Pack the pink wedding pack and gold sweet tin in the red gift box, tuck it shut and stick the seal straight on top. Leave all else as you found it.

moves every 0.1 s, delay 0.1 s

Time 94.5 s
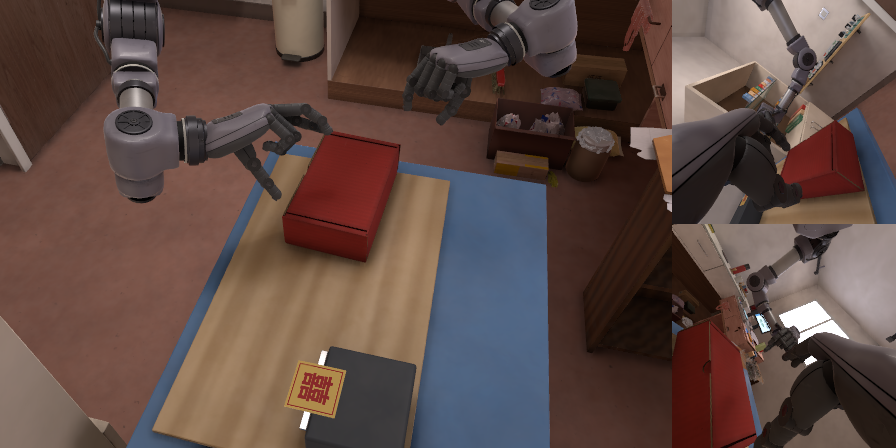C549 R493633397575566492556443561096t515488623i526605624m505606626r489540566l473538559e423616454 L542633428461585465588545513029t515484624i523424626m505457574r489460566l473462559e564618520

B519512571
B519512574
B519511574
B518511570
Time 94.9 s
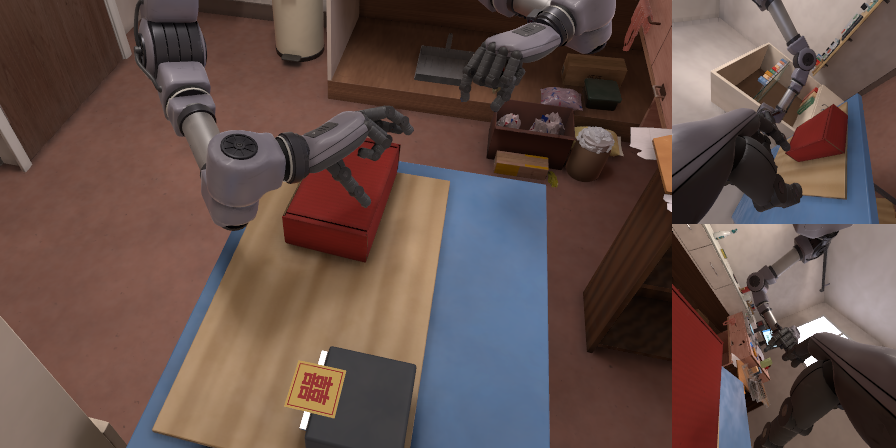C549 R526633397575566508542443571096t515488623i526605624m505606626r489540566l473538559e445616437 L567633438470585457583546532029t515484624i523424626m505457574r489460566l473462559e568618532

B517510564
B515509555
B512507547
B508505533
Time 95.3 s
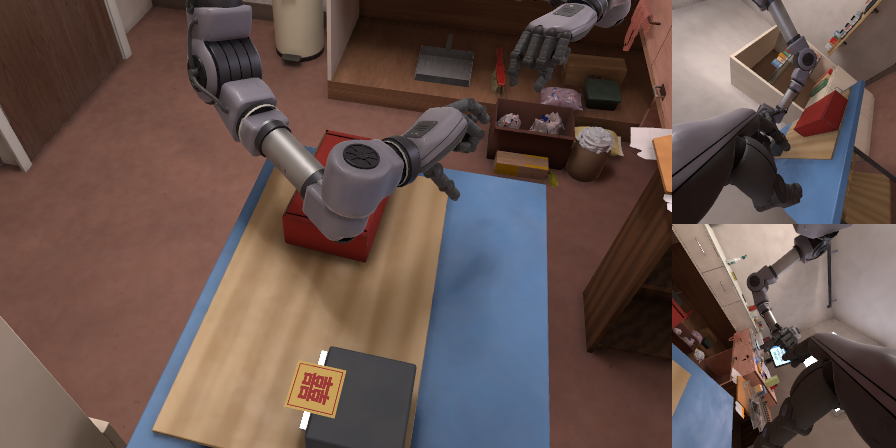C549 R554633402572566522528443578096t515488623i526605624m505606626r489540566l473538559e465616427 L586633450478585452576546547029t515484624i523424626m505457574r489460566l473462559e570618542

B505503519
hold
hold
hold
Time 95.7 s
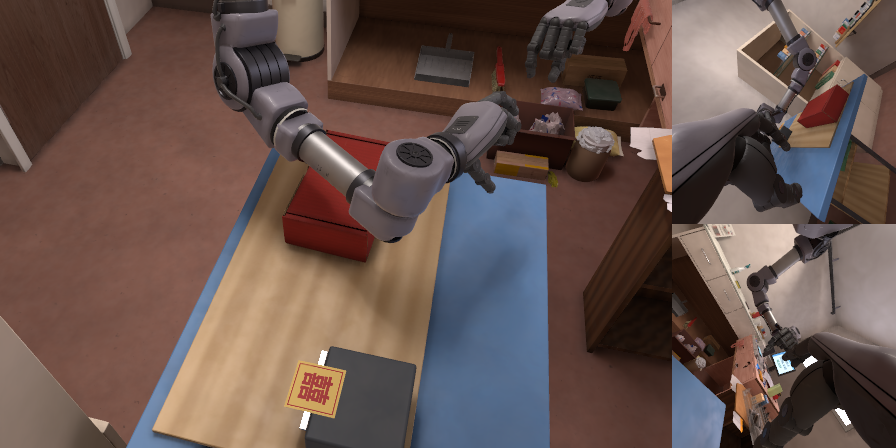C549 R561633404571566525524443579096t515488623i526605624m505606626r489540566l473538559e469616426 L591633454481585451573545550029t515484624i523424626m505457574r489460566l473462559e570618544

hold
hold
hold
hold
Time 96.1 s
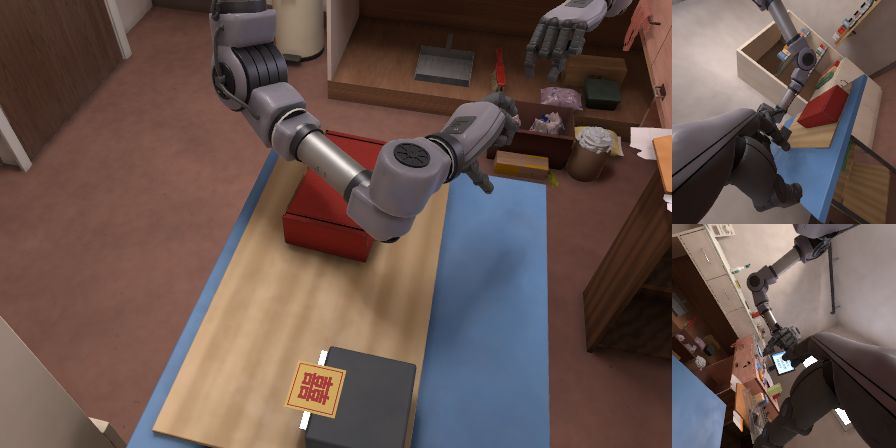C549 R560633404571566525524443579096t515488623i526605624m505606626r489540566l473538559e469616426 L590633454481585451574545550029t515484624i523424626m505457574r489460566l473462559e570618544

R494501495501502500500t500507501i500497501m500498500 Lt500498500i500503500
R488503488502505500500t500510501i499494501m500494500 Lt500494500i499506500
R477505479504510500500t500512501i499491501m500491500 Lt500491500i499509500
R469507471505513501500t500511500i499491500m500490500 Lt500490500i499505500
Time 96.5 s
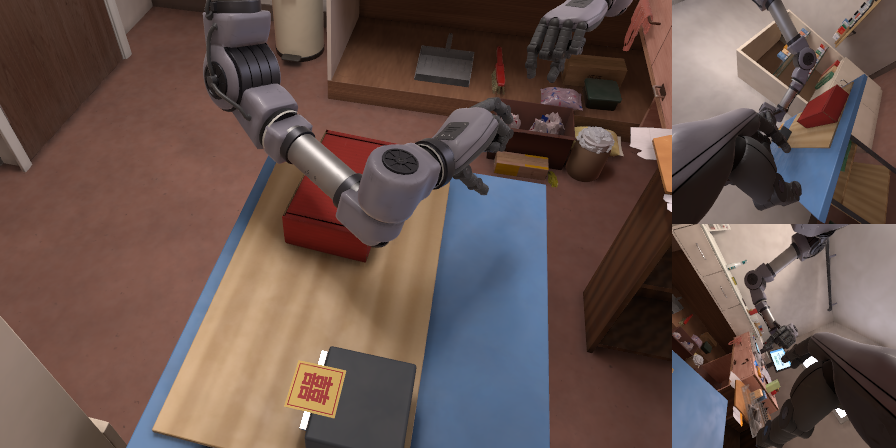C549 R557634401572565523528442576089t515497624i525600626m505602626r489540566l473538559e466616425 L590633454481585451574545550023t515480624i523428626m505457574r489460566l473462559e570618544

R463508466506515501500t500511500i499491500m500490500 Lt500497500i499505500
R464508465506516500500t500511500i499490500m500489500 Lt500498500i500504500
R463509464506517500500t500511500i499490500m500489500 Lt501499500i500504499
R463509465506517501500t500511500i499490500m500489500 Lt502484496i499516495m500500498r500500498l500500499
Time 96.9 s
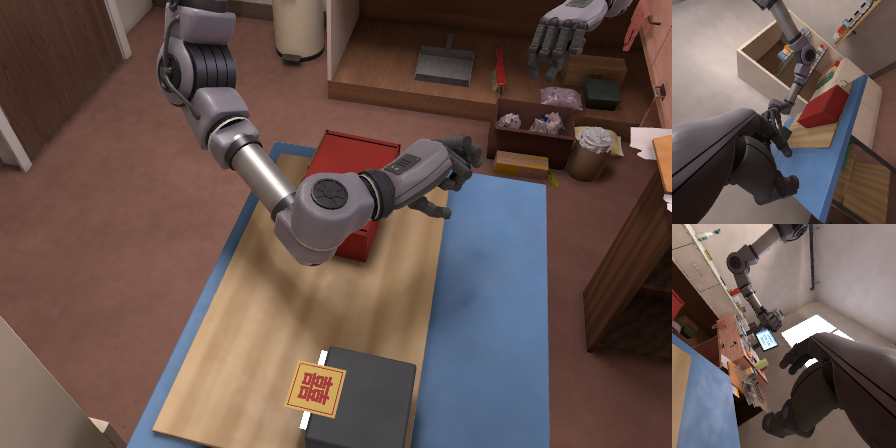C549 R539638383576564511547435560058t515512624i524585626m505586626r489540566l473538559e446612422 L590633454481585451574546550013t515474624i522436625m505457574r489460566l473462559e570618544

R463509465506516501500t500511500i499490500m500490500 Lt500499500i500500501m500500499r500501500l500500501
R463508465506516500500t500509500i499490500m500489500 Lt500496499i500503499r500500499l500501500
R464508465506516500500t500509500i499490500m500489500 Lt499506502i501492502m500500501r500500501l500500501
R463509465505516501500t500508500i499489500m500489500
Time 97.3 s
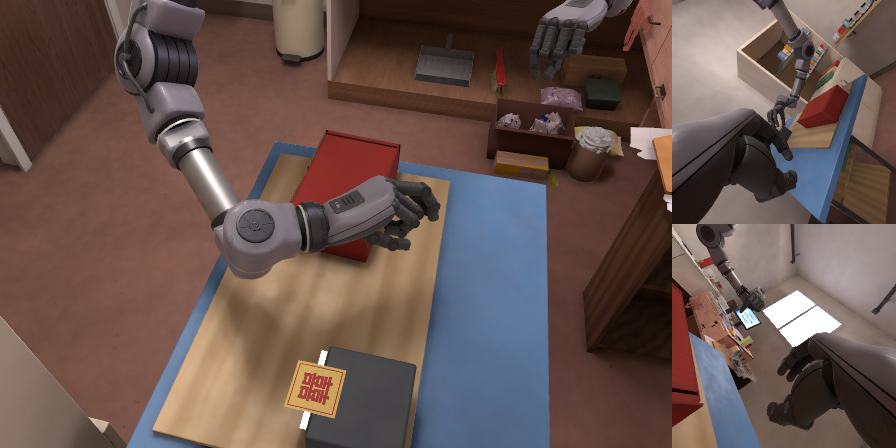C549 R523641367577564499559430540033t515524625i523573626m505572626r489540566l473538559e435607420 L590633454481585451574546550005t516468623i522440624m505457574r489460566l473463559e570618544

R463509464505517501500t500503500i499493500m500494500
R463508464506517501500t500503500i499494500m500495500
R464508465506516501500t500504499i500496499m500497499
R465509465506516500500t499500500i500498500m500498500
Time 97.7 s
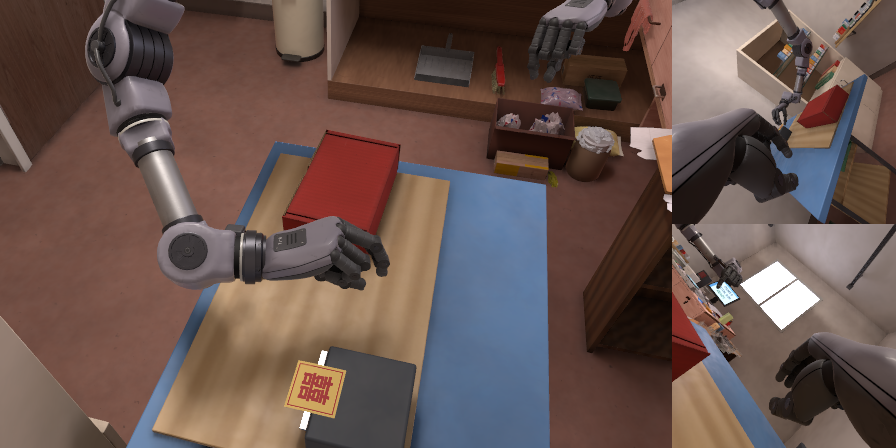C549 R507645351574566486568429519019t515530624i522564626m505564625r489540566l473538559e428603418 L590633454481585451574546550010t515472624i522435625m505457574r489460566l473462560e570618544

R464509464506517500500t499500500m500499500
R465508465506517501500
R464508465506516501500
R467507467505515501500t500501500i500500499
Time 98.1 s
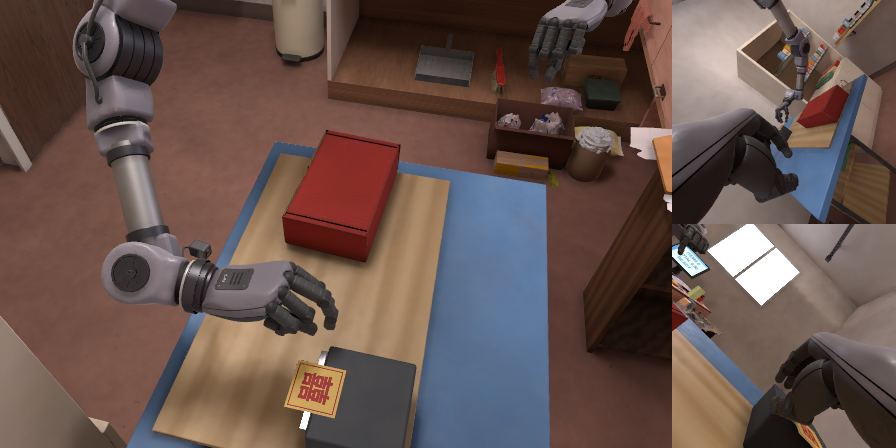C549 R493648337569568477570428498019t515530624i522563626m505563625r489540566l473538559e427601416 L590633454481585451574545550011t515472624i522435625m505457574r489460566l473462560e570618544

R477505476504511501500
R485504484503508500500
R493502492
hold
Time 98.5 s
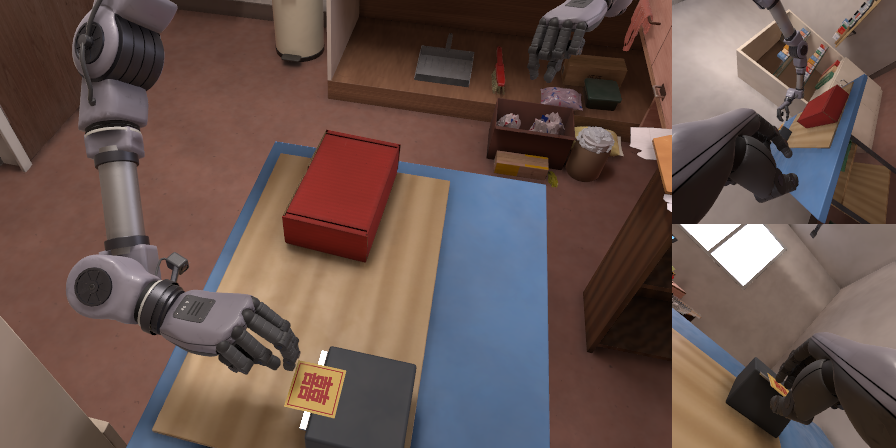C549 R484650328565570471568429484018t515530624i522563625m505563625r489540566l473538559e428599413 L590633454481585451574545550011t515472624i522435625m505457574r489460566l473462560e570618544

hold
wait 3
R499501500 L499500500
hold
hold
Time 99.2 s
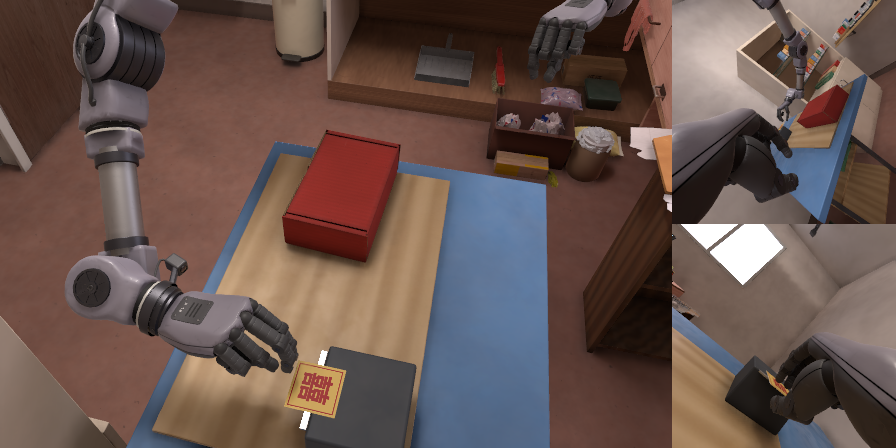C549 R483650328565570470569429484018t515531624i522563625m505563625r489540566l473538559e429599413 L590633454481585451574545550011t515472624i522435625m505457574r489460566l473462560e570618544

hold
R505500499t500498500i500502500m500502500
R511500498
R515500496
R515501496
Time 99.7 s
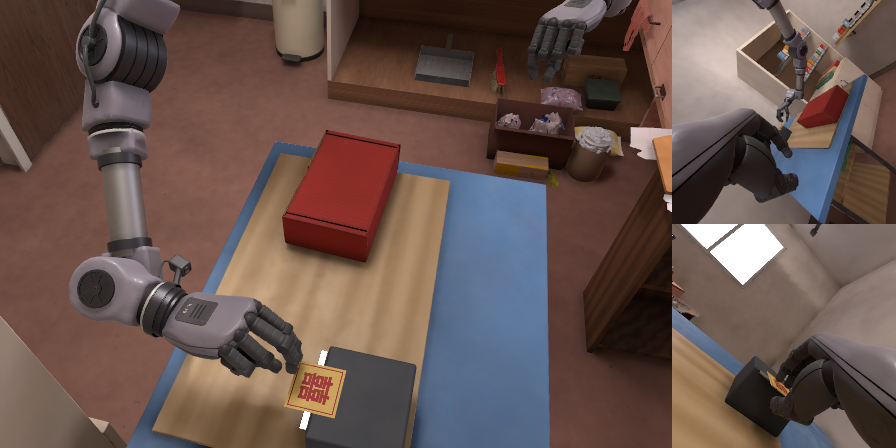C549 R487650327565570470569429484021t515529624i522565625m505565625r489540566l473538559e431600412 L590633454481585451574545550011t515472624i522435625m505457574r489460566l473462560e570618544

R513501497500499500500
R510500498
hold
R501500499
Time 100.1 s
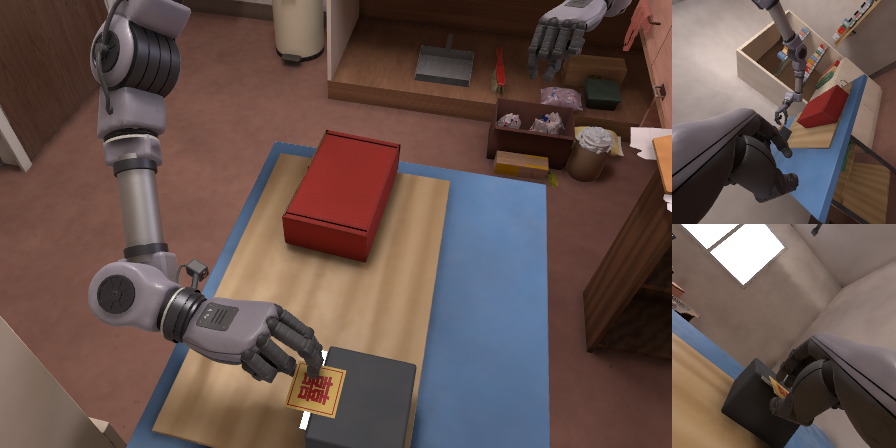C549 R492651326565570471569429484021t515529624i522565625m505565625r489540566l473538559e434601411 L590633454481585451574545550011t515472624i522435625m505457574r489460566l473462560e570618544

hold
hold
Rt500502500m500498500
Rt500506500i500496500m500495500
